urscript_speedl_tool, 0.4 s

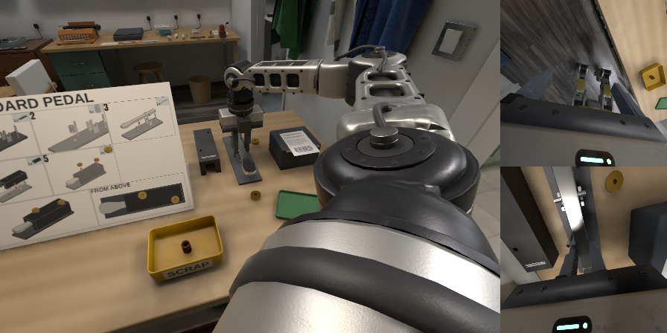R -25 394 558, -1 100 1, 96 0 28, 21. L -367 134 -73, 0 100 0, 48 0 87, 110. Base. Head -61 40. Camera 449, 0 64 77, 100 0 0

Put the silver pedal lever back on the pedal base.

speedl(in_tool([-0.001, -0.002, 0.002, 0.00, 0.03, 0.01]), a=5) # right
rq_move(230) # right
speedl(in_tool([0.000, 0.000, 0.000, 0.00, 0.00, 0.00]), a=5) # left
rq_move(0) # left
set_base([0.000, 0.000, 0.000])
set_head([0.00, 0.00])
